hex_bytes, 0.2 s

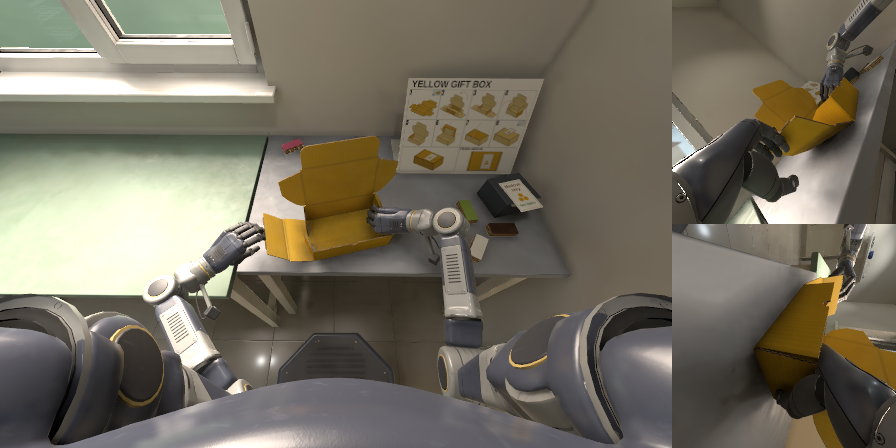R 138 619 409, -11 65 75, -98 7 -21, 6, tips 13 37 123, 21 58 124, 4 58 125, -13 57 121, -27 57 109. L -214 589 305, 45 65 61, -56 74 -38, 36, tips 15 -22 125, 21 -72 125, 4 -73 125, -13 -73 122, -28 -75 109. Base. Head 0 58. Camera 645, 0 85 53, 100 0 0

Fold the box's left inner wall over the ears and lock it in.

800800800800800800FF080080080080080080080080080080080080080080080084B6DD8498788FA9067A18008208008007E08008007E68008007E08008007E6800800800800800800
